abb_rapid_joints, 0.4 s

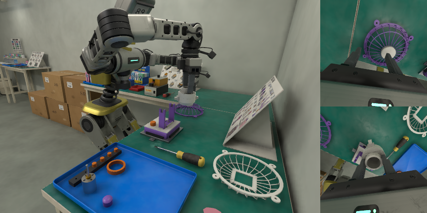R joints 116 35 -101 98 111 -91 25, 439 -136 229, 1 0 -100, 59 -81 0, 45. L joints 81 63 -81 116 -93 92 52, 390 263 99, 0 0 -100, -1 -100 0, 70. Torso joints 324. Base. Camera 575 -789 375, -34 88 -33, 93 37 3
T_ROB_R: MoveAbsJ [115.6,35.4,-101.0,98.0,110.8,-91.0,24.8], vmax, fine, tool0;
T_ROB_R: g_MoveTo 44.9;
T_ROB_L: MoveAbsJ [80.8,63.4,-81.1,116.5,-93.4,92.5,52.2], vmax, fine, tool0;
T_ROB_L: g_MoveTo 70.0;
Set_torso [323.9];
Set_base [0.0,0.0,0.0];

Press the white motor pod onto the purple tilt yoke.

T_ROB_R: MoveAbsJ [116.4,37.7,-99.3,105.5,111.9,-91.2,12.7], vmax, fine, tool0;
T_ROB_R: g_MoveTo 35.0;
T_ROB_L: MoveAbsJ [80.9,63.4,-81.0,116.5,-93.4,92.5,52.2], vmax, fine, tool0;
Set_base [-0.2,0.0,0.0];
